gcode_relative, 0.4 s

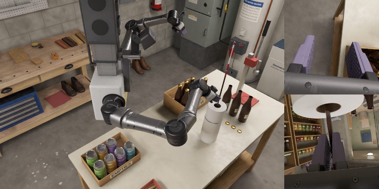R 640 -79 358, 75 18 -64, -24 97 0, 7. L 480 575 472, 47 36 -81, 61 -79 0, 54. Base. Camera 242 -1130 1264, -3 76 -65, 100 4 -1

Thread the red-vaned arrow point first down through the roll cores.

T1 G91 G1 X-0.2 Y-0.7 Z-0.2 A0.3 B0.0 C0.0 S47.3
